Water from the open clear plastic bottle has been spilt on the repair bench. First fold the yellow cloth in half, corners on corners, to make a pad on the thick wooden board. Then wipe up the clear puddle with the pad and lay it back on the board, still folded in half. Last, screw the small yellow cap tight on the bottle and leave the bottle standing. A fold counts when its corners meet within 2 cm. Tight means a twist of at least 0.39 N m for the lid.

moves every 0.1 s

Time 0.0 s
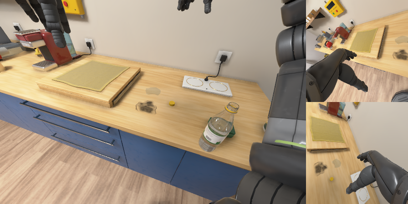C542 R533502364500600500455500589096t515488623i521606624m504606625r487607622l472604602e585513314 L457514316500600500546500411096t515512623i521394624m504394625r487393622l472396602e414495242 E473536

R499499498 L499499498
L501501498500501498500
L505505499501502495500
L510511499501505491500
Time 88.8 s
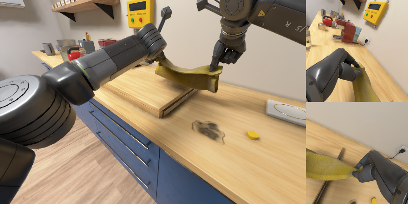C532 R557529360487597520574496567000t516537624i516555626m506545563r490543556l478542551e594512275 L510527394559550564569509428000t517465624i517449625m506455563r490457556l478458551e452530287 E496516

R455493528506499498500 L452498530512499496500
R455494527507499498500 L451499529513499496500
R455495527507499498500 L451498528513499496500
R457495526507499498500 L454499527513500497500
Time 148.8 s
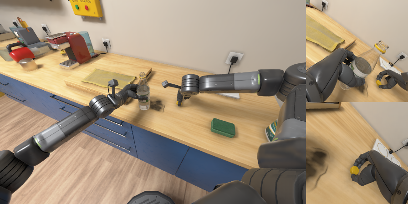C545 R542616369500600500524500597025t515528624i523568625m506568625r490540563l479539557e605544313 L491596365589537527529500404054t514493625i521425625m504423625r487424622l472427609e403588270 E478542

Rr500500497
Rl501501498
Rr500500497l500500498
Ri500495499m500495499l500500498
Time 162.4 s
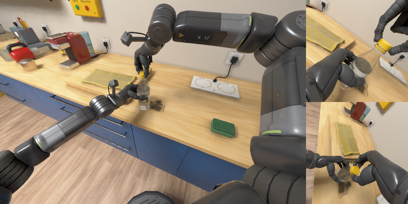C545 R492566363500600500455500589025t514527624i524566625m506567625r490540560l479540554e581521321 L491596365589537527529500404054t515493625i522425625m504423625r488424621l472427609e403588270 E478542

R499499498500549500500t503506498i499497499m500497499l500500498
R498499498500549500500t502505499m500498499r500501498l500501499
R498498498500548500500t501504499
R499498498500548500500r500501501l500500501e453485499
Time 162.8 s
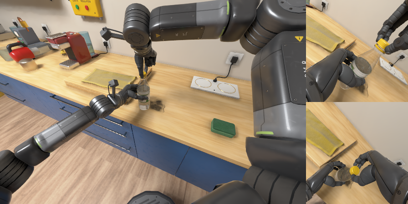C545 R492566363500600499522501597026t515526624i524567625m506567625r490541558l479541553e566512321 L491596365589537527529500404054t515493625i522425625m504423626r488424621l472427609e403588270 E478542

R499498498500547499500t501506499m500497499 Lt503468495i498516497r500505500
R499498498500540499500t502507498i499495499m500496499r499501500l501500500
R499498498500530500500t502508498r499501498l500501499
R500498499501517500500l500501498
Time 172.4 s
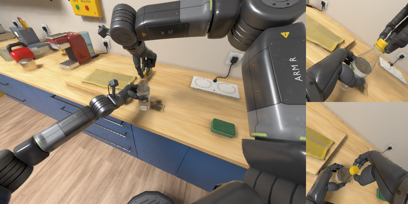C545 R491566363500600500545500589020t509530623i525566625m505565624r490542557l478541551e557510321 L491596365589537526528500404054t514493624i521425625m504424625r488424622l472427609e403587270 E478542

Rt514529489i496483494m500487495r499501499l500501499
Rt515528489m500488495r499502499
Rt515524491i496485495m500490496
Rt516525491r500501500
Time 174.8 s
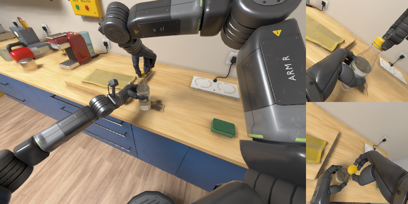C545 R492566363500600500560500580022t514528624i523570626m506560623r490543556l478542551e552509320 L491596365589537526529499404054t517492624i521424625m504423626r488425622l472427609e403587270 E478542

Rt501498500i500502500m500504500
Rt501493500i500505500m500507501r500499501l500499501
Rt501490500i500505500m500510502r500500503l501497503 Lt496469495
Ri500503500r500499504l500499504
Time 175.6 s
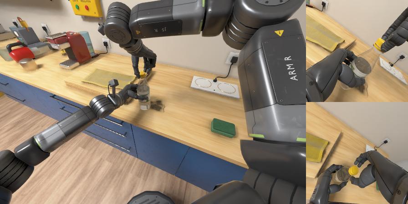C545 R492566363500600500554501584040t515519624i523574625m506574625r490541564l479539558e553509320 L492596365589537527529500404054t514493624i522425625m504423626r488424622l472427609e404588270 E478542

R501498499500475500500r500500502
R501499499500469500500
R501499499500465500500r500499501
R501499499500465500500
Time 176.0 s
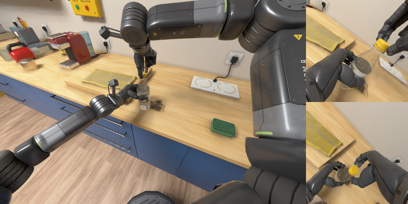C545 R492565363500600499512501599040t515519624i523574626m506574625r490540566l479539559e564511320 L491596365589537527529500404054t514493624i522425625m504423626r488424622l472427609e403588270 E478542

R501499499501471500500e527508499
R500499499501478500500
R499498498500488500500 Lt500469495i499515497m500510498
R499499498
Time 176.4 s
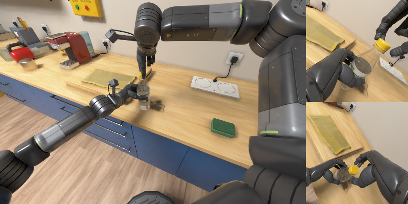C545 R492566363500600500486500599040t515519624i523574626m506574625r490540566l479539559e573514320 L491596365589537527529500404054t514493624i522425625m504423626r488424622l472427609e403588270 E478542

hold
hold
hold
hold
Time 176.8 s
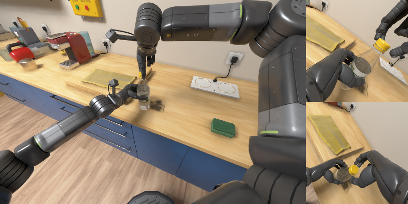C545 R492566363500600500486500599040t515519624i523574626m506574625r490540566l479539559e573514320 L491596365589537527529500404054t514493624i522425625m504423626r488424622l472427609e403588270 E478542

hold
R499499498
hold
hold
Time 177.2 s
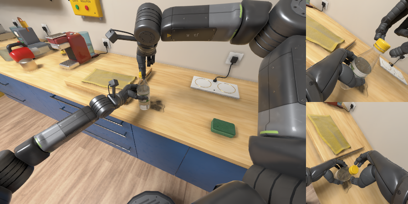C545 R492566363500600500486500599040t515519624i523574626m506574625r490540566l479539559e573514320 L491596365589537527529500404054t514493624i522425625m504423626r488424622l472427609e403588270 E478542

hold
R498499499
R497499499
R497499498 Lt501469496
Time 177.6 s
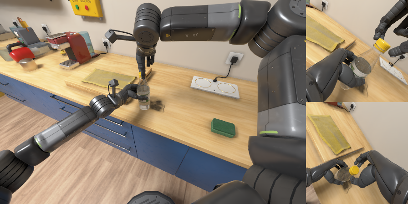C545 R491566363500600500486500599040t515519624i523574626m506574625r490540566l479539559e572514320 L491596365589537527529500404054t514493624i522425625m504423626r488424622l472427609e403588270 E478542

R497499498
hold
hold
hold
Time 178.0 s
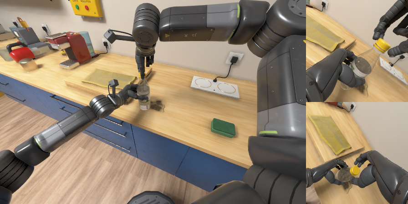C545 R491566363500600500486500599040t515519624i523574626m506574625r490540566l479539559e572514320 L491596365589537527529500404054t515493624i522425625m504423626r488424622l472427609e403588270 E478542

Rt500505500i500494500m500495500
Rt500511500i500489500m500489500
Rt500508500i500495500m500493500
Rt501510498i500495498m500496498r500500499l500500499
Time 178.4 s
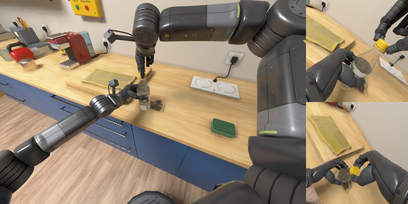C545 R491566363500600500486500599027t515526624i524567626m506567626r490540566l479539559e572514320 L491596365589537527529500404054t515493624i522425625m504423626r488424622l472427609e403588270 E478542

Rt502524492i499489496m500491495r500500497l500500498
Rt504538483i498480493m499483492l500500497
R499498498500502500500t505539481i497479492m499481491r500500497
R499497498500506500500t505539481i496477492m499479491r500500497l501501498
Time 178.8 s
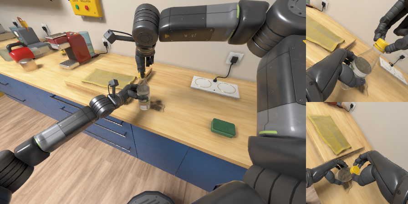C545 R491566363500600499488501599022t515530623i524566625m505567624r490540563l479539556e572514320 L491596365589537527529500404054t515493624i522425625m504423626r488424622l472427609e403588270 E478542

R499497498500512500500t505539481m500478491r500500497l501501498
R499497499501517500500r500500497l501501498
R499498498501520500500r500500497l500500498
R499498498500520500500t509538482i497480493m498479491l500500498
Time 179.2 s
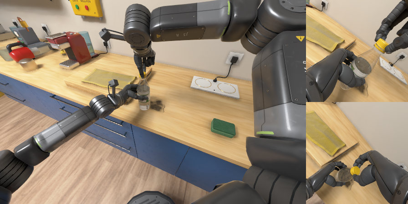C545 R491566363500600500512500599022t509529623i524564625m508567625r490540559l479540554e566512320 L491596365589537526528500404054t514493624i522425625m504423626r488424622l472427609e403588270 E478542

R499498498500518500500t511535484i497482493m498480491r500501497l500500498
R500497498500516500500t513532487i497485495m498482492l500501498
R500497498500511500500t514529488i498487495m498484493 Lt502468495i499515497
Rt515527490i498488496m498483493r500501499
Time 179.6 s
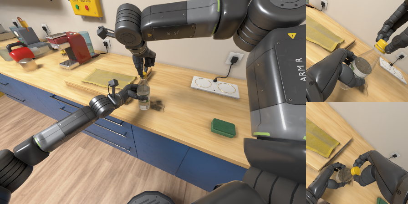C545 R491566363499600500529500596022t508529623i524563625m506569625r490541557l478541551e561510320 L492596365589537526528500404054t514493624i522425625m504423626r488424622l472427609e403587270 E478542

R500498499t516526490i498489496
Rt514528489i497489496r499502499
Rt514528489i497488496m499482492
Rt514530488i497487496m498481492
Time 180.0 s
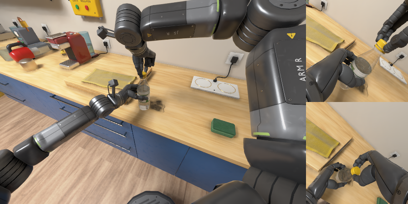C545 R490566363500600500529500596022t511529623i524563625m507568625r490543556l478541551e561510320 L491596365589537526528500404054t514493624i522425625m504423626r488424622l472427609e403587270 E478542

Rt514532486i497486495m498480491 Lt504468496
R500497498t514532486
Rt515531487m500481492
Rt515532486m500480492
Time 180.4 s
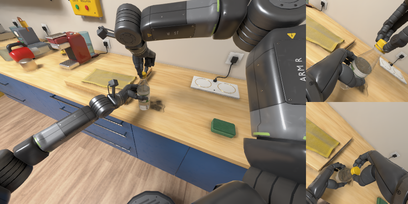C545 R491566363500600500529500596022t512529623i524563625m506568625r490543556l478541551e561510320 L492596365589537526528500404054t514493624i522425625m504423626r488424622l472427609e403587270 E478542

hold
hold
R500497498499510500500
R500497498499518500500
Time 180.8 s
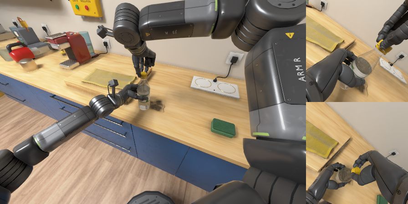C545 R491566363499600500533500594019t519531623i523562624m506568625r490543556l478541551e559510320 L491596365589537526528500404054t514494624i522426625m504424626r488424622l472427609e403587270 E478542

R499497498500515499500t506530487m500480491
Rt493514495i499492498m500486495 Lt506466495i498512497m500508498r500505499
Rt491503500i500493498m500494498l500501499
Rt491499502i500494499m500498501 Lt508466495
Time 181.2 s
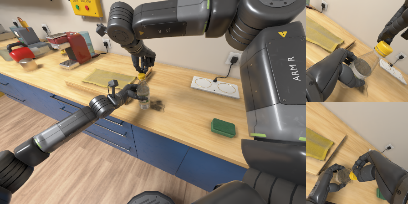C545 R491565364500600500545500589000t525550617i523558624m505555622r490543556l478542551e556510321 L491595365589536527528502404054t511495624i521428625m505424625r488424622l472427609e403588270 E478542

Rt492496503i500495499m500499501
R501499498t491491504i500497500m500501501 Lt510466495m500507499
R501497499t491490504i500497500m500502501
R501493500t491488504i500502500m501505501r500500501l501499501e501496497
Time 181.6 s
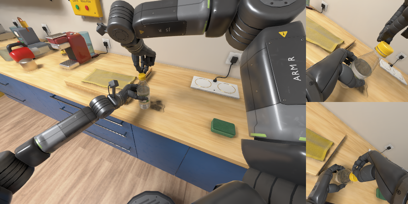C545 R491565364500600500545500589000t523547619i523558625m506556623r490543556l478542551e556509321 L492595365589536527529502404054t512495624i521428625m505424625r488424621l472427609e404588270 E478542

R501489499t491483505i500504500m501507502r500498507l501497506e500494496
R500487497t490481506i500505501
R500487497t495486504
R500489498t499497501r500500502 Li500516497m500509498
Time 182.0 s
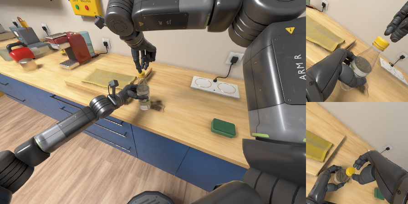C545 R491560364500600500545500589019t513528625i523563626m507562625r490541562l478539556e556507319 L491596365589537527529500404054t519493624i520425625m504423626r487425621l472427609e404588270 E478542

R500494498r500500502l500500502 Lt502469496
Rt502503499 Lt500469496
Rr500500502
Rr500500502l501500502
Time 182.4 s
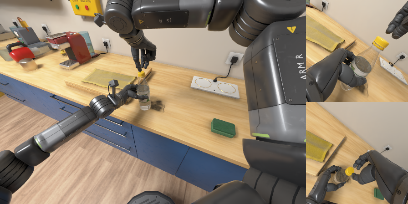C545 R491559364500600500545500589017t515531624i523563626m507562625r490541564l478539558e556507318 L491596365589537527529500404054t519493625i520425625m504424626r487425621l472427609e404588270 E478542

Lt499469495
Rr500499501
Lt498469495
R500500499
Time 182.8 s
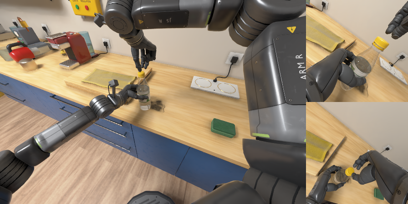C545 R491559364500600500545500589016t515531624i523563626m507562625r490540566l479539560e556507319 L491596365589537527529500404054t518493625i520425625m504423626r487425621l472427609e404588270 E478542

hold
Lt498469495
hold
hold
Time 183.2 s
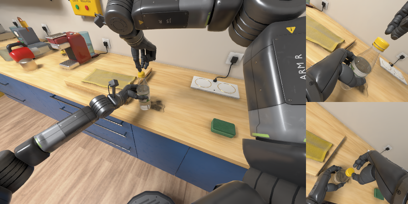C545 R491559364500600500545500589016t515531624i523563626m507562625r490540566l479539560e556507319 L491596365589537527529500404054t517493625i520425625m504423626r487425621l472427609e404588270 E478542

Rt500494500i500505499m500506500
Rt500488500i500511499m500512500 Lt498469495m501510498
Rt500488500i500511500m500512500
hold
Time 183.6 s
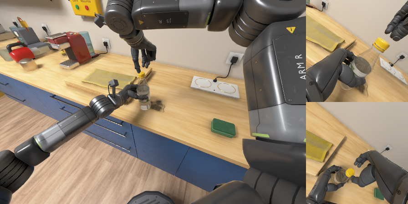C545 R491559364500600500545500589036t515522624i523572625m507572625r490540566l479539560e556507319 L491596365589537527529500404054t516493624i521425625m504423626r487424621l472427609e404588270 E478542

hold
hold
hold
Lt498469495
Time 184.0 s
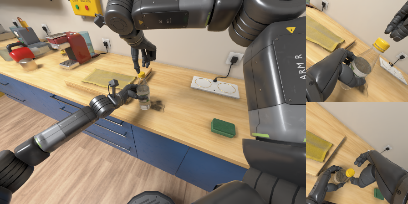C545 R491559364500600500545500589042t515518624i523575626m507575625r490540566l479539560e556507319 L491596365589537527529500404054t516493624i521425625m504423626r487424621l472427609e403588270 E478542

R500499498500489500500
R500499499500471500500
R501499499500457501500
R502499499500452501500
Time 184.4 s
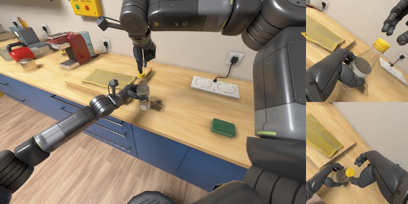C545 R491559364500600500504500600042t515518624i523575626m507575625r490540566l479539560e565509319 L491596365589537527529500404054t515493624i521425625m504423626r487424621l472427609e404588270 E478542

R501499499500461501500
R500498500501479500500e517508500
hold
R498498498500500500500
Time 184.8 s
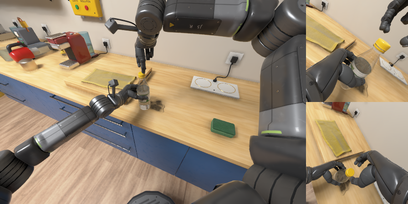C545 R491559364500600500476500597042t515518624i523575626m507575625r490540566l479539560e574513320 L491596365589537527529500404054t515493624i521425625m504423626r487424621l472427609e403588270 E478542

hold
hold
R500495499
R500489499
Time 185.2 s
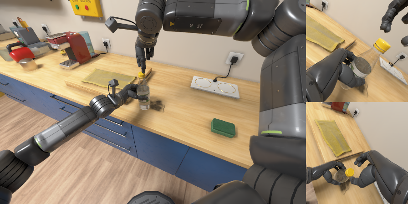C545 R491558364500600500477500597042t515518624i523575626m507575625r490540566l479539560e574513319 L491596365589537527529500404054t515493624i521425625m504423626r487424621l472427609e403588270 E478542

R499480498
R500473498 L499498498
R502466499 L499496498
R505463501 L500494498
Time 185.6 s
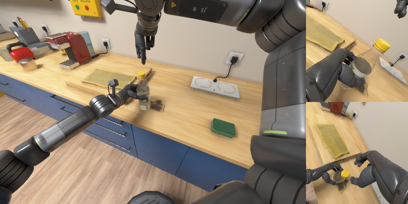C545 R492547364500600500477500597042t515518624i523575626m507575625r490540566l479539560e573510318 L491596365589537527529500404054t514493624i521426625m504423626r487424621l472427609e403588270 E478542

R510462503 L502490497
R515465504e504490492 L505487495500501500500
R520468506e507492492 L511486491500502500500
R523473508 L516488487500504500500
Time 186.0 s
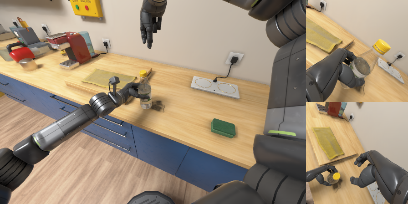C545 R499534367500600500477500597042t515518624i523575626m507575625r490540566l479539560e575507315 L495592363589537525527500404054t512493624i521426625m504423626r487423622l472427609e404586271 E478542

R524479509 L522491483500505499500
R523483509 L526493480501506499500t502469496i500514497m500510497
R517488507 L530495478501508500500
R511491504 L531496476500509500500
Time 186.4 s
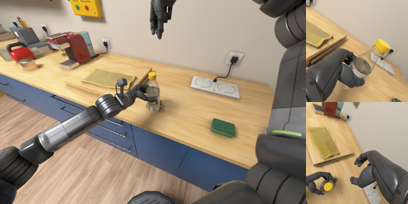C545 R507528371500600500477500597042t515518624i523575626m507575625r490540566l479539560e579507313 L506590355592537517518500402054t512493624i521426625m504423625r487423622l472427609e406587272 E478542

R505495501 L532497475500510500500t503468496r501505499
L534498474500510499500
R500499498 L535498474500510499500
L536498473500511500500e513495510
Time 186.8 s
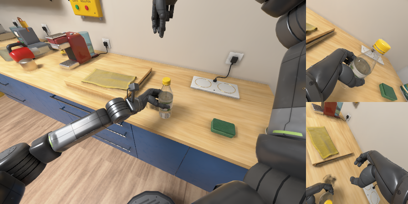C545 R508527371500600500477500597042t515518624i523575626m507575625r490540566l479539560e579507313 L520590344593536503504500400054t513493624i521426625m504423625r488423622l472427609e410587275 E478542

L536498473500511500500t504468496e514493511
L536498473500511500500e515494511
L535499473500510500500e517496511
L535498474500510500500e518495511
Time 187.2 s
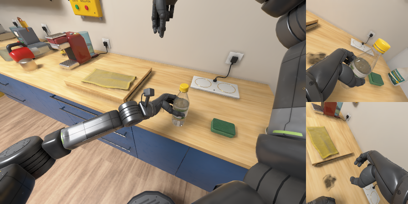C545 R508527371500600500477500597042t515518624i523575626m507575625r490540566l479539560e579507313 L535590333593536489489500401054t514493625i521426625m504423625r488424621l472427609e416585279 E478542

L535498474500510499500e520494511
L536498474500511499500e522493511
L534500475500510500500e522494510
L532500476500509500500e522494509
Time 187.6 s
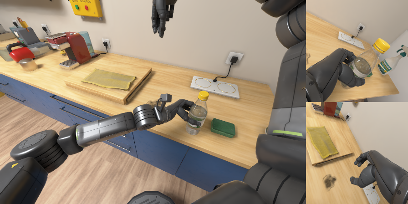C545 R508527371500600500477500597042t515518624i523575626m507575625r490540566l479539560e579507313 L548590324591535477476500403054t514493625i521426625m504423625r488424621l472427609e425583284 E478542

L529501478500508500500e521497507
L526502480500507500500e521499506
L521504483500505500500e518502503
L517505486500503500500e515504502
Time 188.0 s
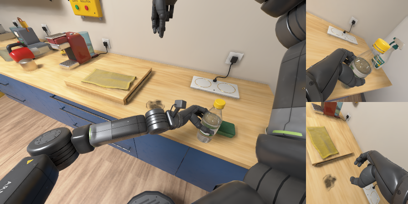C545 R508527371500600500477500597042t515518624i523575626m507575625r490540566l479539560e579507313 L560592315588535468466500406054t514493625i521426625m504423625r488424621l472427609e433583286 E478542

L513506489500502500500e512505500
L509506491e509505500
L504504495
L501504497
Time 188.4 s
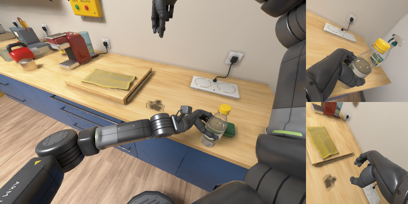C545 R508527371500600500477500597042t515518624i523575626m507575625r490540566l479539560e579507313 L563595312587535466464499407054t514493625i521426625m504423625r488424621l472427609e436585286 E478542

hold
L499501499
hold
L499500499
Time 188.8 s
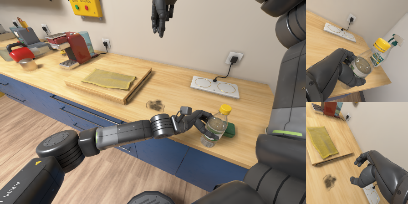C545 R508527371500600500477500597042t515518624i523575626m507575625r490540566l479539560e579507313 L563596312587535467464500407054t516493625i521425625m504423625r488424621l472427609e437586285 E478542

hold
hold
L499500499t500484499i500508499m500505499r500502500
Lt499500500i500501500m500500501r500499500
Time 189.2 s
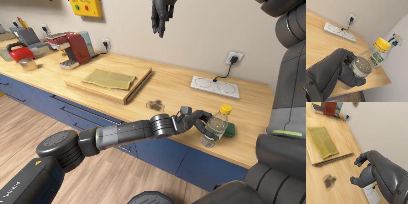C545 R508527372500600500477500597042t515518624i523575626m507575625r490540566l479539560e579507313 L563596312587535467464500407055t517493625i521425625m504423625r488424621l472427609e437586285 E478542

Lt500501500i500499500m500499500l500499500
Lt499501500i500498500m500498500r500498500l500498500
Lt499500500i500498500m500498500r500497500l500497500
Lt499501500i500498500m500497500r500497500l500496500
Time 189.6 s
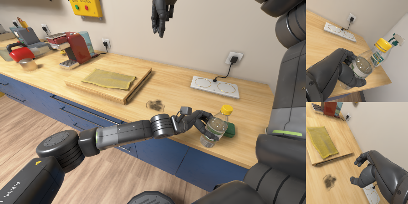C545 R508527372500600500477500597042t515518624i523575626m507575625r490540566l479539560e579507313 L563596312587535467464499407060t516497625i521422626m504421626r488421621l472425609e437586285 E478542

Lt499506500i500487500m500489500r500488500l500487500
Lt499512499i500481499m500484499r500484500l500483498
R499498498 Lt499516498i500480500m500482500r500484500l500482496
Lt500511498i500483499m500482500r500483500l500485495
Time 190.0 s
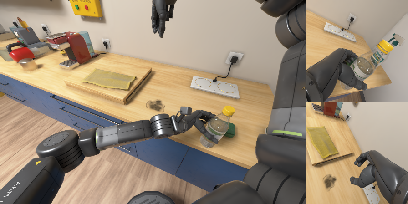C545 R508527371500600500477500597042t515518624i523575626m507575625r490540566l479539560e579507313 L563596312587535467464499407094t515511623i521401626m504403626r488404622l472405607e437586285 E478542

Lt500505499r500490500l500490495
Lr500493500l500493496
Lt500499500r500496500
hold
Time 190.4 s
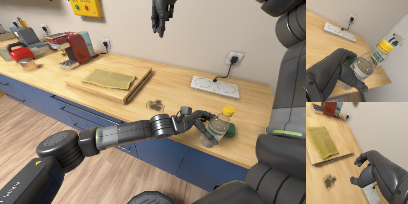C545 R508527371500600500477500597042t515518624i523575626m507575625r490540566l479539560e579507313 L563596312587535467464499407096t515512623i521396625m504394626r488393622l473399604e437586285 E478542

Lr500499500
hold
hold
hold
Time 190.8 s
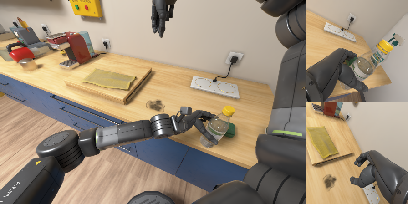C545 R508527371500600500477500597042t515518624i523575626m507575625r490540566l479539560e579507313 L563596312587535467464499407096t515512623i521396625m504394626r488393622l473399604e437586285 E478542

hold
L499499498
hold
hold
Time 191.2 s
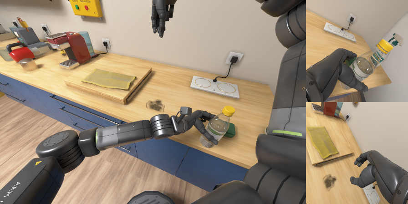C545 R508527371500600500477500597042t515518624i523575626m507575625r490540566l479539560e579507313 L563596312587535467464499407096t515512623i521396625m504394626r488393622l473399604e436586285 E478542

L499499499
hold
hold
hold
